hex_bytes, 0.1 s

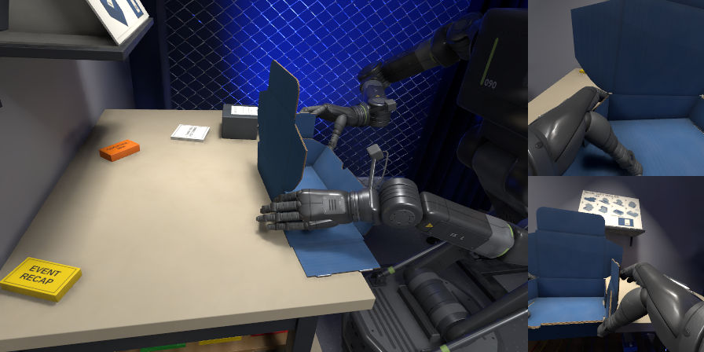R 161 345 819, -58 59 -55, -79 -59 20, 96, tips 15 -12 123, 20 103 125, 4 106 125, -13 107 122, -28 103 103. L 84 409 578, -49 64 59, 87 29 40, 96, tips 23 32 113, 21 -75 126, 4 -106 125, -14 -121 117, -32 -112 97. Base. Camera 1234, 4 50 86, 100 -8 0

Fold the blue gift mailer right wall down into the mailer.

82984384A84B80E7A900880080080080080F7FF8008008008008008008008008008097FB7F980080080007F800800800800800800800800800800800800800800800800800800
